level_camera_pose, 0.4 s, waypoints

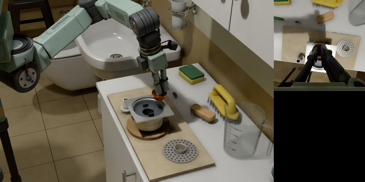R 68 737 1106, 21 97 10, 45 0 -89, 9. Camera 898, -1 56 83, 100 1 0
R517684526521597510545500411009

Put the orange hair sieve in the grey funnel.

R509686521522597508535500406006
